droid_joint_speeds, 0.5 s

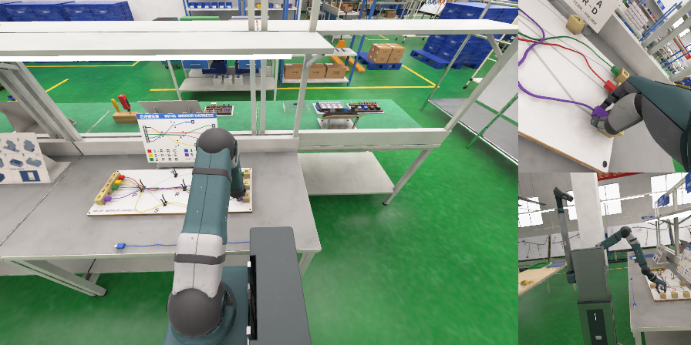R joints 95 55 109 -22 -1, 22 -546 868, -1 -1 -100, -9 -100 1, 11, tips 19 29 124, 16 65 126, 7 45 63. Torso joints 756. Base. Head -92 46. Camera -63 92 1709, -2 -70 -72, -100 3 0

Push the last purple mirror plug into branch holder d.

[-0.01, -0.19, 0.10, 0.10, 0.00, 0.86, 0.000, -0.002, -0.001, 0.001, 0.002, 0.000, 0.000, 0.000, 0.000, 0.000, 0.000, 0.000, 0.002, 0.00, 0.00]
